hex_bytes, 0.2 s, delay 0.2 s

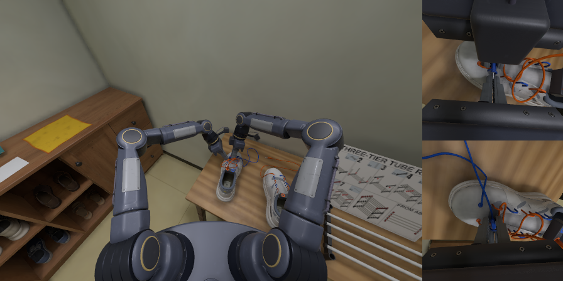R 122 645 450, -18 94 -29, -1 -30 -95, 13. L 81 653 447, 54 80 -26, 0 -30 -95, 2. Base. Head 0 49. Camera 1538, 0 75 66, 100 0 0

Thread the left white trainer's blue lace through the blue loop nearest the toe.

87080377F7F97897F9CB47CA8027D57F87A77FFFFF800800800800800
